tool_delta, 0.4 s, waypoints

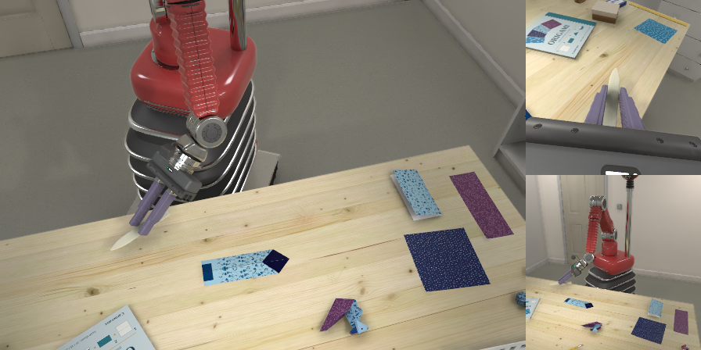R -281 920 619, -57 61 -55, -69 1 72, 24. Camera 969, 0 77 64, 100 0 0

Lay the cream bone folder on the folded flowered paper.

R491461415511500491476
